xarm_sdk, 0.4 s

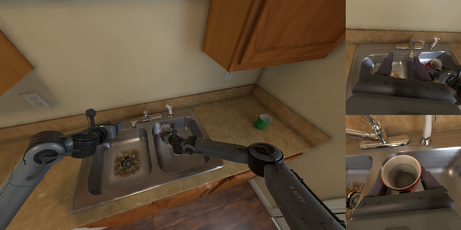R 706 -65 953, 82 21 -53, 25 -97 0, 81. L 644 193 1183, 82 -15 -56, -18 -98 0, 52. Base. Head -11 47. Camera 238 -16 1631, 67 -14 -73, -20 -98 0
right.set_servo_cartesian([706.2, -64.7, 953.1, -179.6, -58.1, 14.0])
right.set_gripper_position(737)
left.set_servo_cartesian([643.7, 193.4, 1183.4, -179.8, -56.1, -10.5])
left.set_gripper_position(470)
base.move(0.0, 0.0, 0.0)
head.move(-11.5, 46.9)

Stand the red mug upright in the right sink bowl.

right.set_servo_cartesian([726.5, -65.6, 882.0, -179.6, -58.1, 13.8])
right.set_gripper_position(646)
left.set_servo_cartesian([643.8, 193.5, 1183.6, -179.8, -56.1, -10.4])
base.move(-0.1, 0.2, 0.0)
head.move(-11.4, 46.9)
